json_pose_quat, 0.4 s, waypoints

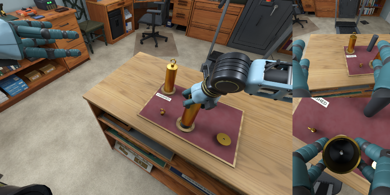R 482 -100 182, 40 7 -91, 19 -98 1, 37, tips 19 -26 130, 19 27 131, -19 28 131, -19 -27 131. L 403 286 421, 83 -47 -29, -47 -88 7, 112, tips 19 66 131, 19 -66 131, -19 -66 131, -19 66 131. Camera 131 16 562, 66 13 -74, 20 -98 0
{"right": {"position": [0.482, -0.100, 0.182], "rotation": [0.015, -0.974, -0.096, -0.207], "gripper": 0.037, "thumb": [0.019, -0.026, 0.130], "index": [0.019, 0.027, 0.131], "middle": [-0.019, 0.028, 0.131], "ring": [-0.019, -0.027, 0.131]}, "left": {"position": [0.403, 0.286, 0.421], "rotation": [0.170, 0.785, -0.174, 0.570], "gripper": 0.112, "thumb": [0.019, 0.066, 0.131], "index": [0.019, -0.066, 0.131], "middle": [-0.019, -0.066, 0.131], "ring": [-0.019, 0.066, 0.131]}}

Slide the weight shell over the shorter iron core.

{"right": {"position": [0.480, -0.100, 0.154], "rotation": [0.016, -0.973, -0.096, -0.207], "gripper": 0.023, "thumb": [0.019, -0.017, 0.128], "index": [0.019, 0.013, 0.127], "middle": [-0.019, 0.013, 0.127], "ring": [-0.019, -0.013, 0.127]}}
